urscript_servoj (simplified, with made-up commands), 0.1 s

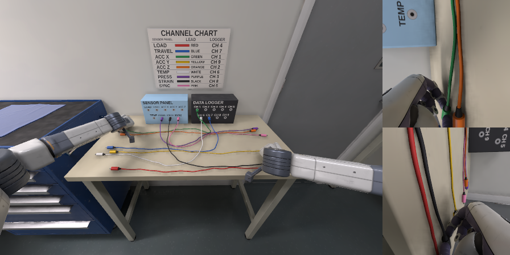R joints 92 64 -103 127 27 -95 43, 513 -367 3, 9 -74 -67, 99 12 0, 2, tips 18 33 106, 19 58 108, 6 44 71, -10 40 63, -21 40 56. L joints 85 46 -93 74 36 -50 7, 761 405 3, 32 67 -67, -90 44 0, 2, tips 18 -34 106, 19 -58 108, 6 -44 70, -10 -40 62, -21 -40 56. Torso joints 551. Base. Head 0 34. Camera 138 0 432, 83 0 -55, 0 -100 0
right: servoj([1.6002, 1.1121, -1.8047, 2.2233, 0.4767, -1.6494, 0.7560])
right: rq_move(249)
right: set_thumb([0.018, 0.033, 0.106])
right: set_index([0.019, 0.058, 0.108])
right: set_middle([0.006, 0.044, 0.071])
right: set_ring([-0.010, 0.040, 0.063])
right: set_little([-0.021, 0.040, 0.056])
left: servoj([1.4922, 0.8113, -1.6166, 1.2855, 0.6311, -0.8740, 0.1302])
left: rq_move(249)
left: set_thumb([0.018, -0.034, 0.106])
left: set_index([0.019, -0.058, 0.108])
left: set_middle([0.006, -0.044, 0.070])
left: set_ring([-0.010, -0.040, 0.062])
left: set_little([-0.021, -0.040, 0.056])
set_torso([0.551])
set_base([0.000, 0.000, 0.0000])
set_head([0.0003, 0.5881])

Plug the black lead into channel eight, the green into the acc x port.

right: servoj([1.6222, 1.1279, -1.7864, 2.2325, 0.4997, -1.6473, 0.7243])
right: rq_move(255)
right: set_thumb([0.018, 0.042, 0.102])
right: set_index([0.020, 0.048, 0.103])
right: set_middle([0.006, 0.044, 0.069])
right: set_ring([-0.010, 0.040, 0.061])
right: set_little([-0.020, 0.041, 0.055])
left: servoj([1.5070, 0.8155, -1.6109, 1.2966, 0.6448, -0.8898, 0.1151])
left: rq_move(255)
left: set_thumb([0.019, -0.042, 0.102])
left: set_index([0.020, -0.049, 0.103])
left: set_middle([0.006, -0.044, 0.067])
left: set_ring([-0.010, -0.040, 0.061])
left: set_little([-0.021, -0.040, 0.054])
set_base([0.000, 0.000, 0.0001])
set_head([0.0031, 0.5902])
